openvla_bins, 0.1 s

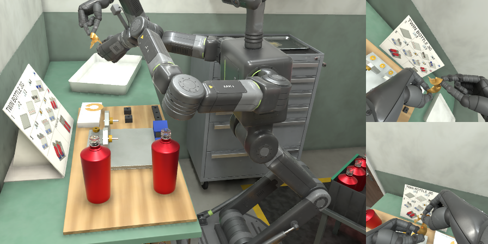R -321 -313 1273, 4 100 -4, -99 3 -16, 0, tips 15 39 124, 16 53 125, 6 44 72, -10 41 64, -21 39 58. L -283 -275 1296, -42 -28 86, 69 -72 10, 0, tips 15 -39 124, 16 -54 125, 6 -44 72, -10 -40 64, -21 -39 57. Base. Camera 762, 5 -89 -46

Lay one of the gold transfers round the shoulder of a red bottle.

128 128 128 128 128 128 0 128 128 128 128 128 128 128 128 128 128 128 128 128 128 128 127 130 128 122 124 137 0 128 128 128 128 128 128 128 128 128 128 128 128 128 128 128 128 128 128
